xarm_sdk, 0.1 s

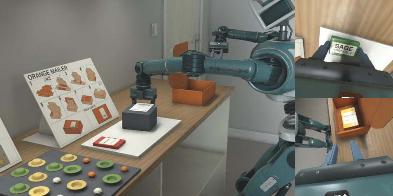R 418 -364 177, 0 71 -71, 100 0 -1, 35. L 561 292 29, 1 0 -100, -100 -3 -1, 75. Base. Camera -137 1731 548, 41 -87 -27, -90 -43 0
right.set_servo_cartesian([418.3, -363.7, 177.3, -179.4, -45.2, 89.3])
right.set_gripper_position(272)
left.set_servo_cartesian([561.1, 291.7, 29.0, -179.6, 0.0, -88.3])
left.set_gripper_position(578)
base.move(0.0, 0.0, 0.0)

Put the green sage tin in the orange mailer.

left.set_servo_cartesian([561.0, 291.9, 29.2, -179.6, -0.1, -88.3])
left.set_gripper_position(496)
